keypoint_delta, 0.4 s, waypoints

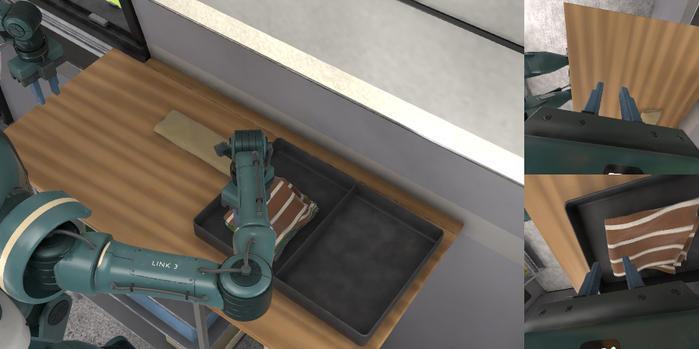R -27 1196 861, -2 100 -4, 61 4 79, 39. L -479 1134 1156, 1 100 1, 67 -1 74, 30. Base. Camera 1290, 0 78 63, 100 0 0

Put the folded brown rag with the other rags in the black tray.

R479450471522511531535483549 L500500500500500500500500500 B500500500
